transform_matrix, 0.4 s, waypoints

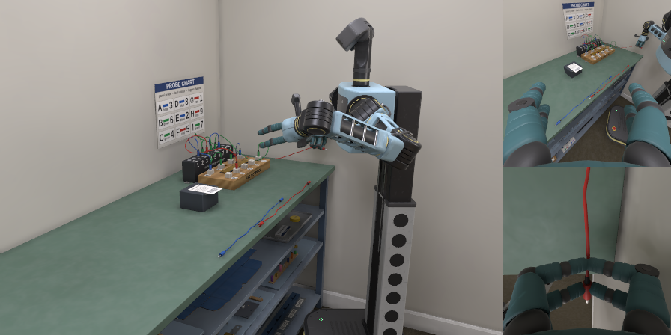R 121 -576 86, 0 0 -100, -43 -90 0, 0, tips 19 -5 107, 19 6 108, -19 10 107, -19 -10 108. L 361 461 392, 31 -86 -40, -94 -34 0, 112, tips 19 66 131, 19 -66 131, -19 -66 131, -19 66 131. Base. Camera 443 1759 685, 1 -96 -28, -100 -1 0
right matrix: 0.900 -0.435 0.002 0.121 -0.435 -0.900 0.002 -0.576 0.000 -0.003 -1.000 0.086; gripper: 0.000; thumb: 0.019 -0.005 0.107; index: 0.019 0.006 0.108; middle: -0.019 0.010 0.107; ring: -0.019 -0.010 0.108
left matrix: 0.135 -0.940 0.314 0.361 -0.382 -0.342 -0.859 0.461 0.914 -0.004 -0.405 0.392; gripper: 0.112; thumb: 0.019 0.066 0.131; index: 0.019 -0.066 0.131; middle: -0.019 -0.066 0.131; ring: -0.019 0.066 0.131
base: 0.000 0.000 0.000

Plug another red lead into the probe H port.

right matrix: 0.986 -0.017 0.163 0.230 -0.039 -0.991 0.130 -0.496 0.160 -0.134 -0.978 0.097; thumb: 0.019 0.005 0.100; index: 0.019 -0.009 0.095; middle: -0.019 -0.005 0.095; ring: -0.019 0.005 0.095
left matrix: 0.136 -0.940 0.314 0.361 -0.381 -0.342 -0.859 0.461 0.915 -0.003 -0.404 0.392
